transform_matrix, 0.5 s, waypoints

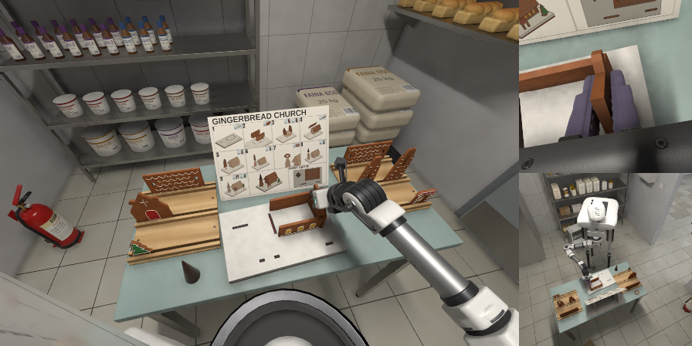R 684 -17 107, 53 35 -77, 55 -83 0, 12. Base. Head 19 47. Camera 245 26 637, 64 22 -73, 32 -95 0
matrix: 0.642 0.551 0.533 0.684 0.426 -0.835 0.349 -0.017 0.637 0.002 -0.771 0.107; gripper: 0.012
base: 0.000 0.000 0.000
head: 0.331 0.821

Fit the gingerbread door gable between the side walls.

matrix: 0.643 0.551 0.532 0.684 0.426 -0.835 0.349 -0.017 0.636 0.002 -0.771 0.107; gripper: 0.029
